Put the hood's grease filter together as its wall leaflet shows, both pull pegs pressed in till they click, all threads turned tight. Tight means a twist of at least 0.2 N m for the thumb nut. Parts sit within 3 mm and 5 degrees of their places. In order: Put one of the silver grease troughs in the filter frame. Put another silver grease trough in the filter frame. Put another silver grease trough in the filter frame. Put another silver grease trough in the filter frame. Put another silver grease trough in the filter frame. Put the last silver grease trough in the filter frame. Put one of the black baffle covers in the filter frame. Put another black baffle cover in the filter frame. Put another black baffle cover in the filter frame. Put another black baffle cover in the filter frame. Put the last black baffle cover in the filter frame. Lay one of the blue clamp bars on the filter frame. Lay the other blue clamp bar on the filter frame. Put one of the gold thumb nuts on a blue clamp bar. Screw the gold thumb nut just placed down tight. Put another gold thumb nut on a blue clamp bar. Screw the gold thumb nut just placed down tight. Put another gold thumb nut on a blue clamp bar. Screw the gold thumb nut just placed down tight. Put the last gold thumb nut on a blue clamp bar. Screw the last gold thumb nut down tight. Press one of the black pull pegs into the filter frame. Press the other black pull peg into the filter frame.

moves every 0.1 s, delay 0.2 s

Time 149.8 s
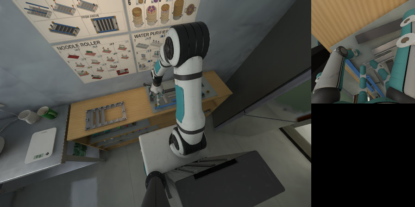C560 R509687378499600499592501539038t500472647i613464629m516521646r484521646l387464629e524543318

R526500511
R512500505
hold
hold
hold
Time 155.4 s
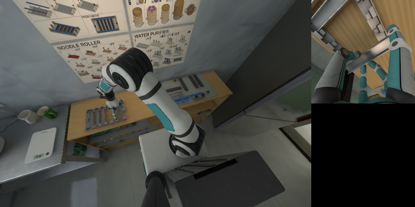C560 R419689346501600500596499529028t500477647i589471645m512518646r488518646l411471645e483557306

R468500486
R481500491500501501500
R492499496
hold
Rm499491497r501491497
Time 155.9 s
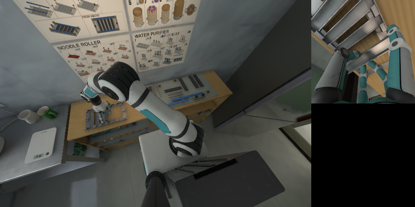C560 R403690340501600500596499528028t500477647i589471645m512518646r488518646l411471645e475564303

R501499499500500501500
hold
hold
R501504499497499503500
R502510499495499505500
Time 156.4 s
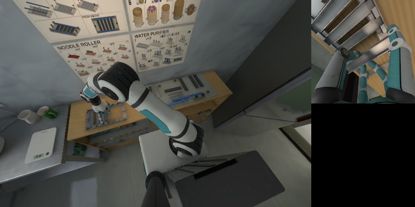C560 R403690340500600500596500528028t500477647i589471645m512518646r488518646l411471645e475564303

R502516500495500507500m500491496r500490496
R502519500495500508500
R502517499496499505500
R501511499
R501505500498500500500
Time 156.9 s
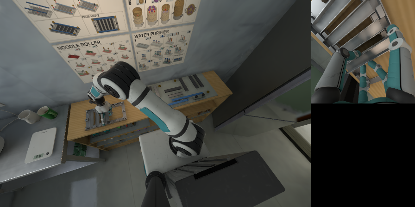C560 R403699339490599492595512529028t500477647i589471645m512518645r487517646l411471645e475567307

R502502500497501499500
R504500501498502499500
R505500501499504499500
R504501501499503496500m501491498r500491497
R501501501499501493500
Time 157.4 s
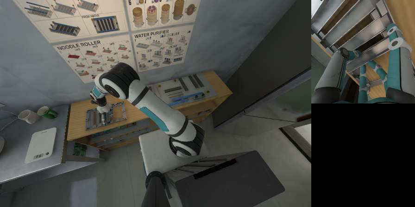C560 R404700340490599489596512527028t500476647i590469645m512517645r487517646l411471645e474568309

R499502502499499495500
R499504503499499499500
R499506502500500502500
R499507501501501504500
R499506500502501504500
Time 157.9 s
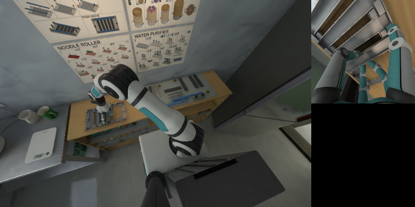C560 R403700341493599490596509526028t500476647i590470645m512517646r487517646l411471645e473570310

R500505501
R502504502500498500500
R504503503500495499500
R503503502501497497500
R501504500502500495500m503491497
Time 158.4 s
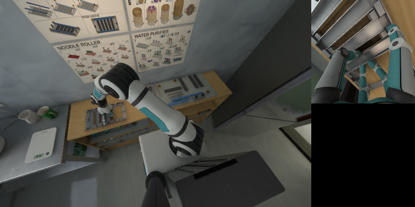C560 R403702341488599495595513529028t500476647i590471645m512517646r486517646l411471645e474568308

R499504499502502496500
R499504498500502497500t500510496m500495498r501494498
Rt500503499i499500500m500498499r500498499
R501503499t500499500i499500500m499500500r499500500
Rm500501500
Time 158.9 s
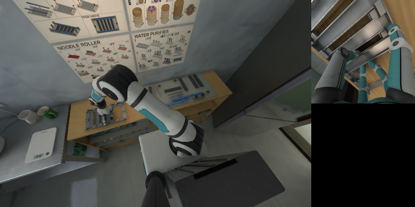C560 R403703340491600500596508528029t500476647i591471644m512518646r487517646l411471645e472568306

Rt500499500i499500501r498500500
Rm501501500r498501500
Rt500498500i499500501m503502500r497502500l498499499
Rt500497499i500500501m502502500r497502500
Rt500498500r498501500
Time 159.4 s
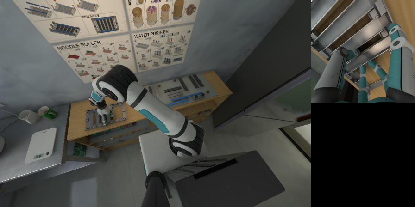C560 R403703340491600500596508528033t500473648i592470644m513519646r485519646l410471645e472568306

Rt500500499i499500500r500501500
hold
R502499500
R502493500499500498500
R502481500499500497500t500500501i497500502
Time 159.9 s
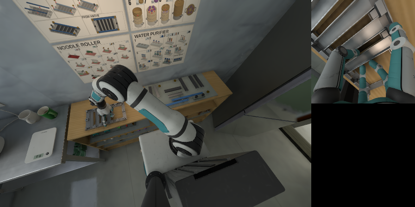C560 R403703340492600500596508528037t500472646i594470643m514521646r484520646l409471644e473568306

R503471501500501495500i501500500m501500500l497499499
R512468505500506495500i510497494m501501500l489497494
R523472512500512496500i513496492r500501500l487496492
R538481520500519497500t500501499i513496491m501501500l487496491
R549490525500525498500i512496491l489496492
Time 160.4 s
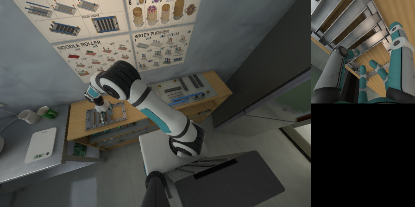C560 R407691342498600500598502522037t500472647i597469641m515521646r484521646l403469641e476563305

R555494528500528499500i509497493l492497494
R555495529500528500500l495498495
R554495528500527500500
R550495526500525499500i501500499l498499498
R539496520500519499500l498499498
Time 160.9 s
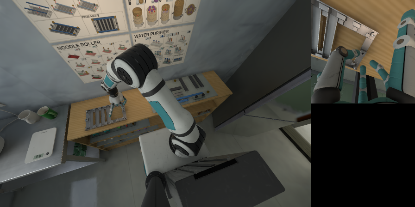C560 R433687356499600500597501475037t500473646i611464631m515522646r484521646l389464631e489553309

R526497513500513499500i502499498
R513498506l498500498
R504498501501502500500
R501499499i501500499l499500499
R501499499
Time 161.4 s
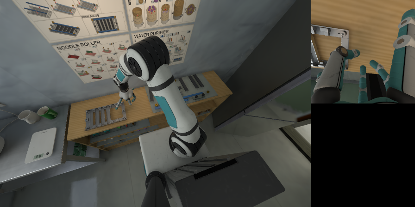C560 R448685363500600500587500450038t500473646i613463629m515522646r484521646l388464630e498549312

R503499500
R510499502500501500500
R521499505500504500500
R537499510500508500500
R552500514500511500500
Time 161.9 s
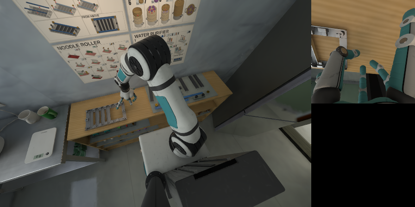C560 R451685364500600500586500449038t500473646i613463629m515522646r484521646l387464629e499549313

R561500516500512500500
R565500517500513500500
R566499517500514499500
R566500517500514499500
R565500517500513499500
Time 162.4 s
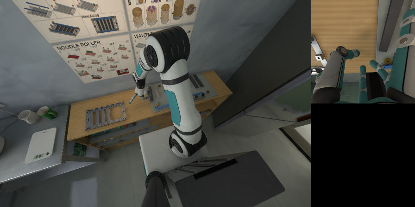C560 R480686372499600500573501432038t500473646i613463629m515522646r484521646l387464629e511545315

R565500518500513499500
R566500518500513499500
R566500518501514499500
R566500518501514499500
R565500518500513499500
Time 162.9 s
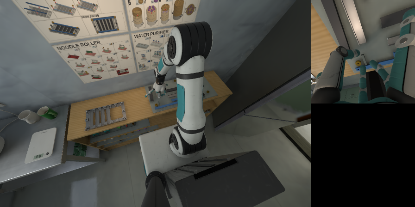C560 R518686382499600500551500414038t500473646i613463629m515522646r484521646l387464629e529543320

R563500517500513499500
R557500516500512499500
R543500511500509499500
R528500507500505499500
R514499504501502499500
